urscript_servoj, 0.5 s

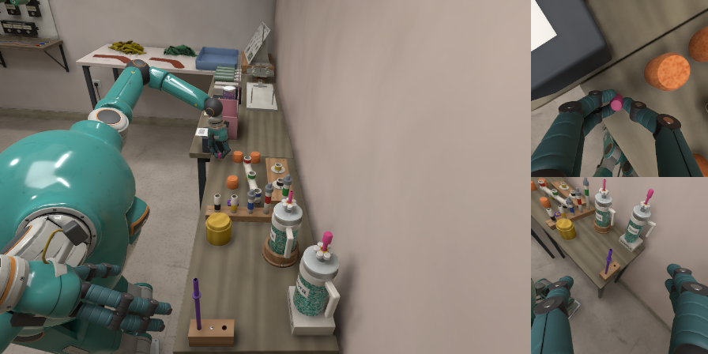R joints -28 59 122 142 -46 92 -97, 202 -361 305, 70 26 -67, 53 -81 25, 126, tips 0 -75 146, 12 74 147, -12 74 147. L joints 98 106 -88 113 -92 67 -13, 448 464 31, 13 12 -98, 72 -70 1, 7, tips 0 11 145, 12 -13 147, -12 -13 146. Torso joints 401. Base. Camera 293 -660 718, 26 78 -57, 96 -25 9
servoj([-0.4953, 1.0301, 2.1255, 2.4797, -0.8092, 1.6031, -1.6877]) # right
rq_move(0) # right
set_thumb([0.000, -0.075, 0.146]) # right
set_index([0.012, 0.074, 0.147]) # right
set_middle([-0.012, 0.074, 0.147]) # right
servoj([1.7177, 1.8530, -1.5376, 1.9743, -1.6027, 1.1697, -0.2198]) # left
rq_move(241) # left
set_thumb([0.000, 0.011, 0.145]) # left
set_index([0.012, -0.013, 0.147]) # left
set_middle([-0.012, -0.013, 0.146]) # left
set_torso([0.401])
set_base([0.000, 0.000, 0.0000])

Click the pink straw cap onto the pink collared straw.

servoj([-0.4945, 1.0288, 2.1220, 2.4812, -0.8108, 1.6028, -1.6886]) # right
servoj([1.9326, 1.7750, -1.4844, 2.0568, -1.5155, 1.3758, -0.2715]) # left
rq_move(255) # left
set_thumb([0.000, -0.010, 0.134]) # left
set_index([0.012, 0.006, 0.139]) # left
set_middle([-0.012, 0.003, 0.139]) # left
